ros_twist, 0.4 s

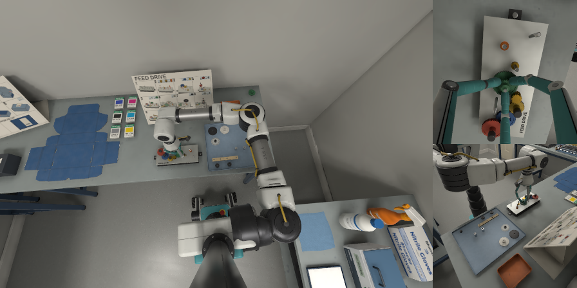R 441 167 849, 0 0 -100, -90 43 0, 17, tips 0 -14 199, 14 7 199, -13 8 199. Base. Camera 107 -10 1790, 36 -4 -93, -12 -99 0

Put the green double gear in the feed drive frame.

twist: {linear: {x: 0.001, y: 0.000, z: 0.030}, angular: {x: 0.00, y: 0.00, z: 0.00}}
gripper: {position: 0.022}
thumb: {thumb_x: 0.000, thumb_y: -0.021, thumb_z: 0.004}
index: {index_x: 0.025, index_y: 0.015, index_z: 0.006}
middle: {middle_x: -0.026, middle_y: 0.017, middle_z: 0.006}
cmd_vel: {linear: {x: 0.000, y: 0.000}, angular: {z: 0.000}}
